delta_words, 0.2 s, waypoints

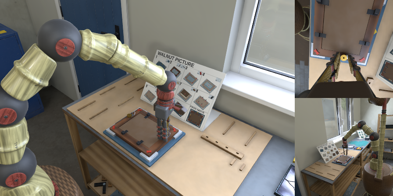R 65 741 755, 1 100 0, 49 0 87, 28. Camera 1597, -1 58 81, 100 2 0

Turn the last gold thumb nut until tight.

R down 1 ccw 26 close 12
